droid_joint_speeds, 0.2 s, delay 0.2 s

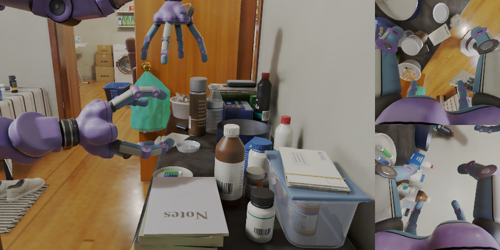R joints -19 42 104 -14 13 71, 621 -379 177, 95 31 -2, 15 -39 91, 133, tips 0 -77 179, 77 0 179, 0 76 179, -76 0 179. L joints 71 -23 39 50 -145 141, 737 -11 300, 0 0 -100, -43 -90 0, 195, tips 0 110 179, 110 0 179, 0 -110 179, -110 0 179. Camera 543 -1074 389, 22 93 -30, 97 -22 1

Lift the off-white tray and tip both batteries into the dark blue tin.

[0.15, -0.35, 0.39, 0.58, -1.36, 0.34, 0.32, 0.000, 0.000, 0.000, 0.000, 0.000, 0.000, 0.000, 0.000, 0.000, 0.000, 0.000, 0.000, 0.00, 0.00, 0.00, 0.00, 0.00, 0.00, 0.00, 0.000, 0.000, 0.000, 0.000, 0.000, 0.000, 0.000, 0.000, 0.000, 0.000, 0.000, 0.000]
